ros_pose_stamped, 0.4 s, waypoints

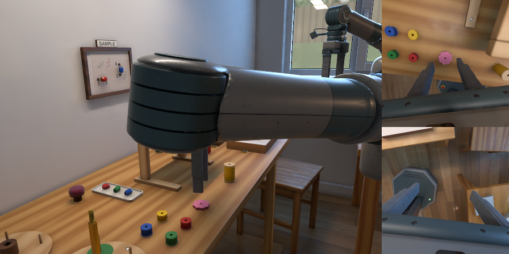R 363 -340 247, 0 0 -100, 0 -100 0, 128. L 395 393 70, 0 0 -100, 55 -84 0, 56. Base. Camera -62 858 380, 70 -67 -25, -70 -72 -3
right_pose: {position: {x: 0.3632, y: -0.3401, z: 0.2470}, orientation: {x: 1.000, y: 0.000, z: -0.001, w: 0.000}}
right_gripper: {position: 0.1280}
left_pose: {position: {x: 0.3945, y: 0.3928, z: 0.0698}, orientation: {x: 0.958, y: 0.286, z: 0.000, w: 0.001}}
left_gripper: {position: 0.0559}
base: {forward: 0.0000, left: 0.0000, turn_left: 0.000}

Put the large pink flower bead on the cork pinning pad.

right_pose: {position: {x: 0.3633, y: -0.3402, z: 0.2469}, orientation: {x: 1.000, y: 0.000, z: 0.000, w: 0.000}}
left_pose: {position: {x: 0.3946, y: 0.3924, z: 0.0143}, orientation: {x: 0.963, y: 0.271, z: -0.002, w: -0.002}}
base: {forward: -0.0002, left: 0.0001, turn_left: 0.000}
